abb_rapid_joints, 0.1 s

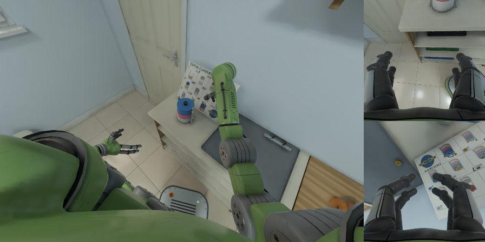R joints -16 14 65 39 34 -129 24, 636 -92 234, 30 -14 -94, 80 57 17, 33, tips 19 -24 147, 18 25 146, -18 24 147, -18 -25 147. L joints 73 -62 82 78 89 -120 36, 329 375 133, 69 -25 -68, -44 -89 -12, 126, tips 18 74 147, 18 -74 147, -18 -74 147, -18 74 147. Torso joints 756. Base. Camera 103 16 771, 55 12 -83, 21 -98 0
T_ROB_R: MoveAbsJ [-16.3,13.8,64.9,39.3,33.6,-129.0,24.2], vmax, fine, tool0;
T_ROB_R: g_MoveTo 33.0;
T_ROB_R: Set_thumb [18.5,-24.4,146.8];
T_ROB_R: Set_index [18.4,24.5,146.1];
T_ROB_R: Set_middle [-18.4,24.5,146.8];
T_ROB_R: Set_ring [-18.4,-25.0,146.7];
T_ROB_L: MoveAbsJ [72.6,-61.9,81.8,78.4,88.5,-120.2,35.7], vmax, fine, tool0;
T_ROB_L: g_MoveTo 126.1;
T_ROB_L: Set_thumb [18.4,74.0,146.6];
T_ROB_L: Set_index [18.4,-74.1,146.5];
T_ROB_L: Set_middle [-18.4,-74.1,146.5];
T_ROB_L: Set_ring [-18.4,74.1,146.5];
Set_torso [755.5];
Set_base [0.0,0.0,0.0];

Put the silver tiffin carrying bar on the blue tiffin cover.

T_ROB_R: MoveAbsJ [-9.7,9.0,68.7,40.1,36.4,-129.7,27.3], vmax, fine, tool0;
T_ROB_R: g_MoveTo 33.2;
T_ROB_R: Set_thumb [18.5,-24.3,146.2];
T_ROB_R: Set_index [18.4,24.9,146.2];
T_ROB_R: Set_middle [-18.4,24.7,146.4];
T_ROB_R: Set_ring [-18.4,-24.7,146.1];
T_ROB_L: MoveAbsJ [72.6,-62.0,81.8,78.5,88.4,-120.1,35.8], vmax, fine, tool0;
